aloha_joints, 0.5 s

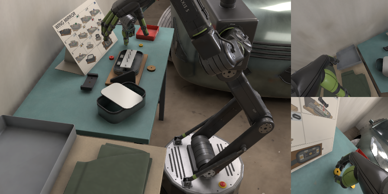R joints 90 62 -116 97 -121 89 -45, 441 -457 853, -1 0 -100, -5 -100 0, 17, tips 15 29 124, 23 63 126, 7 61 124, -9 41 58, -21 40 53. L joints 126 55 -68 75 84 -110 19, 460 381 1353, 0 0 -100, -100 0 0, 96, tips 15 12 123, 21 -106 124, 4 -106 125, -13 -107 122, -28 -104 102. Torso joints 430. Base. Camera 480 1217 1791, -7 -77 -63, -100 9 1
[2.192, 0.953, -1.187, 1.307, 1.458, -1.918, 0.332, 1.00, 0.015, 0.012, 0.123, 0.021, -0.106, 0.124, 0.004, -0.106, 0.125, -0.013, -0.107, 0.122, -0.028, -0.104, 0.102, 1.572, 1.074, -2.033, 1.689, -2.116, 1.561, -0.780, 0.18, 0.015, 0.029, 0.124, 0.023, 0.063, 0.126, 0.007, 0.061, 0.124, -0.009, 0.041, 0.058, -0.021, 0.040, 0.053, 0.430, 0.000, 0.000, 0.000]

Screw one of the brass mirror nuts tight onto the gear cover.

[2.188, 0.951, -1.178, 1.305, 1.453, -1.922, 0.331, 1.00, 0.015, 0.012, 0.123, 0.021, -0.106, 0.124, 0.004, -0.106, 0.125, -0.013, -0.107, 0.122, -0.028, -0.104, 0.102, 1.758, 1.133, -2.012, 1.807, -2.060, 1.696, -0.904, 0.02, 0.017, 0.044, 0.120, 0.022, 0.054, 0.123, 0.006, 0.054, 0.122, -0.010, 0.042, 0.056, -0.021, 0.041, 0.052, 0.430, 0.000, 0.000, 0.000]
